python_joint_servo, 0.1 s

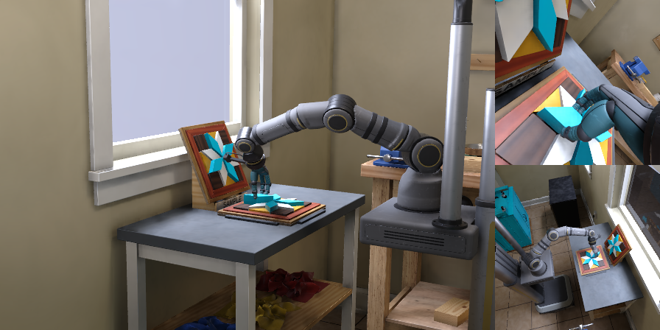R joints -33 59 -36 64 -5 71 103, 579 15 59, 0 1 -100, -3 -100 -1, 35, tips 13 14 105, 18 61 105, 3 62 105. Torso joints 514. Base. Camera -437 1891 527, 49 -86 -17, -87 -49 1
arm.servo_j([-0.573, 1.037, -0.636, 1.111, -0.087, 1.234, 1.806])
arm.gripper.move(0.035)
arm.move_thumb(0.013, 0.014, 0.105)
arm.move_index(0.018, 0.061, 0.105)
arm.move_middle(0.003, 0.062, 0.105)
torso.move(0.514)
base.move(0.000, 0.000, 0.000)

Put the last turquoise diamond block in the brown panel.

arm.servo_j([-0.568, 1.057, -0.631, 1.101, -0.083, 1.225, 1.814])
arm.gripper.move(0.020)
arm.move_thumb(0.013, 0.019, 0.105)
arm.move_index(0.017, 0.058, 0.105)
arm.move_middle(0.003, 0.061, 0.105)
